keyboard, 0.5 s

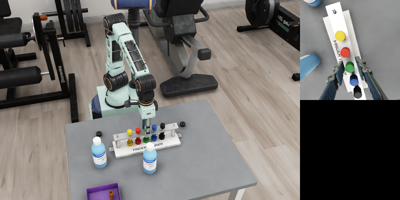R -9 1044 947, 0 100 0, -26 0 97, 36. Base. Camera 2034, 1 67 74, 100 -1 0

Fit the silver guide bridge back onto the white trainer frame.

> f4 x9
